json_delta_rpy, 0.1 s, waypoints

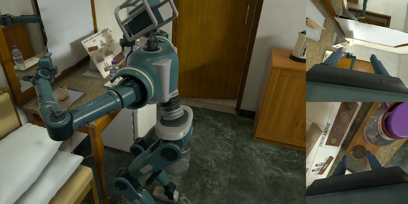R 421 -667 878, 12 -14 -98, -77 -64 0, 57. L 512 103 1094, 42 -90 -8, 0 -8 100, 85. Base. Camera -286 1066 1580, 24 -82 -53, -96 -28 0

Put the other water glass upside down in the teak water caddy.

{"right": {"position": {"x": -5.3, "y": 0.4, "z": -15.1}, "grip": 0.42}, "left": {"position": {"x": 0.0, "y": 0.1, "z": 0.1}, "rotation": {"roll": 0.6, "pitch": 0.0, "yaw": -0.1}}, "base": {"forward": -0.1, "left": 0.0, "turn_left": 0.0}}
